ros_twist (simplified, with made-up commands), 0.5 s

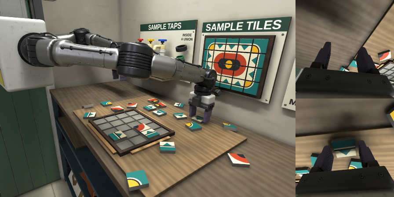R 487 -663 36, 0 0 -100, -10 -100 0, 60. L 461 -133 124, 0 0 -100, 0 -100 0, 60. Base. Camera -188 -984 352, 69 65 -32, 69 -72 2

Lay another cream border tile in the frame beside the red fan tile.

right_twist: {linear: {x: 0.001, y: 0.001, z: -0.008}, angular: {x: -0.01, y: -0.01, z: 0.00}}
right_gripper: {position: 0.039}
left_twist: {linear: {x: 0.000, y: 0.000, z: 0.000}, angular: {x: 0.00, y: 0.00, z: 0.00}}
left_gripper: {position: 0.060}
cmd_vel: {linear: {x: 0.000, y: 0.000}, angular: {z: 0.000}}
